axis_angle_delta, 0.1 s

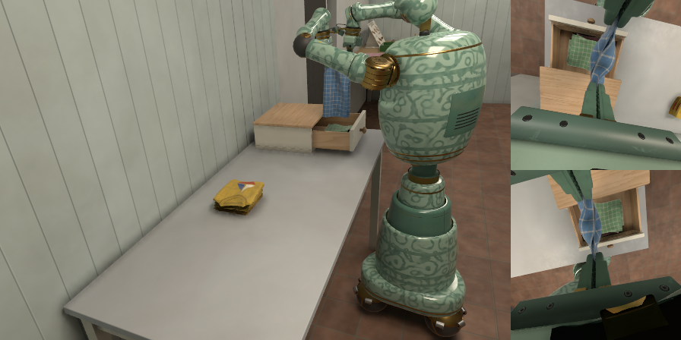R 407 74 1204, 11 8 -99, 59 -81 0, 3. L 490 131 1191, -10 -8 -99, -57 82 0, 2. Base. Camera -992 1268 1558, 81 -39 -43, -47 -88 -9

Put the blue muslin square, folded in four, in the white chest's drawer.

right position: -0.2 0.2 -0.5; rotation: -0.17 -0.15 0.97 0.1; gripper: 0.0
left position: -0.1 0.2 -0.4; rotation: 0.18 -0.28 0.94 0.1; gripper: 0.0
base: 0.0 0.0 0.0
